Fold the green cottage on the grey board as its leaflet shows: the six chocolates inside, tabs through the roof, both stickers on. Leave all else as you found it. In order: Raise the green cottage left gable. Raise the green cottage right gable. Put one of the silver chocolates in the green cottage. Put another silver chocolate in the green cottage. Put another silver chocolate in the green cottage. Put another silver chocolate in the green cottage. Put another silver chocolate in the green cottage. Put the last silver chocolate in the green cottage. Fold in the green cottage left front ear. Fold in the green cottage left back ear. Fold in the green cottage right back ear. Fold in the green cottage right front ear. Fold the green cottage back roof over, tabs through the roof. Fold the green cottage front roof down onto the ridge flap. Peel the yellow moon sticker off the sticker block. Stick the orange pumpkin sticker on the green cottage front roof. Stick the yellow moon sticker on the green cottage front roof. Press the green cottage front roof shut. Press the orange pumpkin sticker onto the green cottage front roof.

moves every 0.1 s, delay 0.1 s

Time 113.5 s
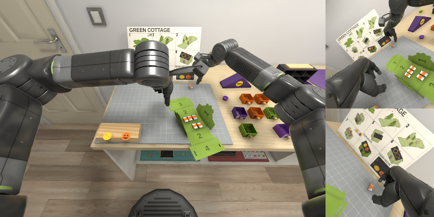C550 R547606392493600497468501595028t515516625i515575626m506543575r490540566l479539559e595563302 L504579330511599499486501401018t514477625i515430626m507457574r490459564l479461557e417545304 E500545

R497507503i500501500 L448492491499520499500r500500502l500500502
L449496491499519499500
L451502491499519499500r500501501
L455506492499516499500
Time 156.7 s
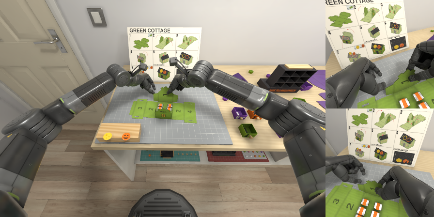C550 R512605367447585498514511598000t516539624i517551625m506544564r491541557l479540552e599572298 L492610375553585495491500400009t515471624i515436625m507457574r490460566l478461559e409579296 E500545

L501497483
Ri502489496r500502499l500501499 L503497481
L508497483
L513497486
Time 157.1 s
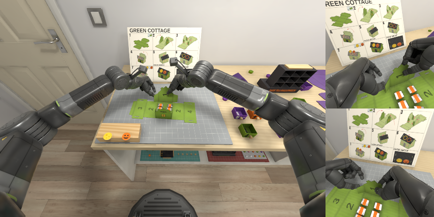C550 R512605367447585498514511598000t516539624i517551625m506545563r490542556l478541551e599572298 L493610369553585495491500400008t515470624i515436625m507457574r490460566l478461559e407580294 E500545

L517498492
L518499497t501502501
L516500505
L513500509t502502501
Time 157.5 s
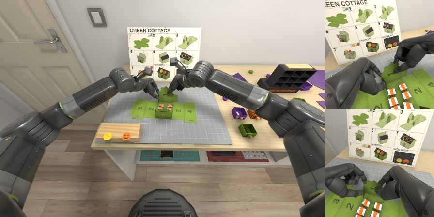C550 R512605367447585498514511598000t516539624i517551625m506545563r490543556l478542550e599572298 L500609367553585495491500400010t514471625i515436625m507457574r490460566l478461559e411581296 E500545

L507500507
L503499503t502499500
Le499497501
hold
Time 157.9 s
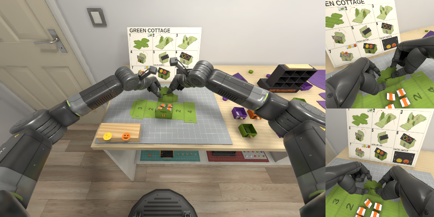C550 R512605367447585498514511598000t516539624i517551625m506545563r490543556l478542550e599572298 L502610369553585495491500400011t515473625i515436625m507457574r490460566l478461559e413580297 E500545

Lt501498499
Lt501497499
hold
hold
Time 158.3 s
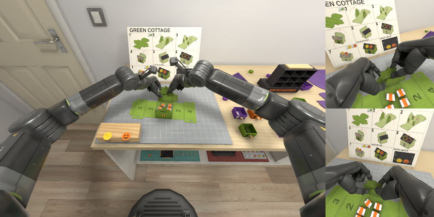C550 R512605367447585498514511598000t516539624i517551625m506545563r490543556l478542550e599572298 L502609369553585495491500400010t516472625i515436625m507457574r490460566l478461559e413580297 E500545

Lt500497499
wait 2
Lt500497500
hold
L498498499
L493498495
L487497491
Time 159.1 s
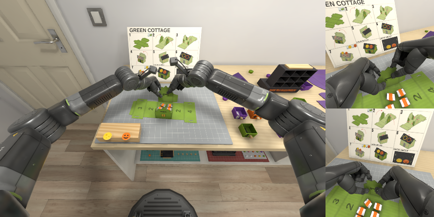C550 R512605367447585498514511598000t516540624i517551625m506545563r490543556l478542550e599572298 L501609368553585495491500400009t516470625i515436625m507457574r490460566l478461559e412580297 E500545

L480495492t499498499
L479492497t499500500
L484486503498499500500t500501500
Rt499510496 L493481506496498500500t500502500
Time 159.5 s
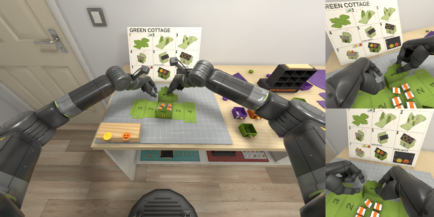C550 R512605367447585498514511598000t516540624i517551625m506545563r490543556l478542550e599572298 L493606367553585495492499400007t515469624i515436625m507457574r490460566l478461559e406578294 E500545

L506482505495498501500
L516487502494498501500t500501500
L520496499494498501500
L520503497495498501500
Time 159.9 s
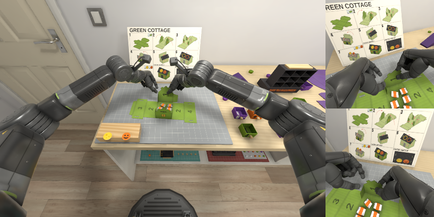C550 R512605367447585498514511598000t516539624i517551625m506545563r490543556l478542550e599572298 L498601368552585490495491401009t515471624i515436625m507457574r490460566l478461559e412575299 E500545

L517507496
L514506497
L508504498
Le501498501
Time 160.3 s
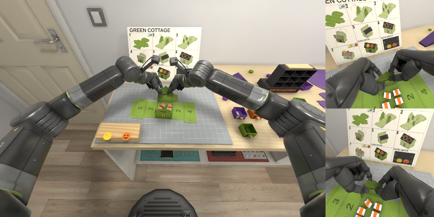C550 R512605367447585498514511598000t516539624i517551625m506545563r490543556l478542550e599572298 L504604367552585488496489401009t515471624i515436625m507457574r490460566l478461559e416576300 E500545

hold
hold
hold
Rt500505498i501494498 L500499499t500495500i500504500
Rt499500500i500499500
